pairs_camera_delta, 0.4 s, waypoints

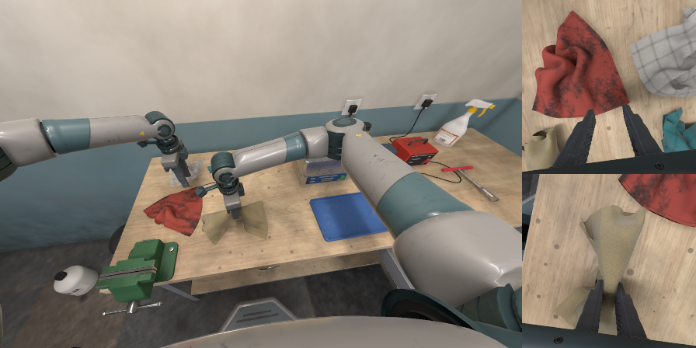R -102 153 681, 0 66 75, -30 -72 63, 19. L -313 23 729, 0 67 75, -15 -74 66, 46. Base. Head -8 48. Camera 1581, 0 -66 -75

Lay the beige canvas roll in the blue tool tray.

R: position x=+18 y=-36 z=-30 rotation rx=-0.1 ry=+0.1 rz=+0.0 grip=-9 | L: position x=+0 y=+0 z=+0 | base forward=+0 left=+0 turn_left=+0.0
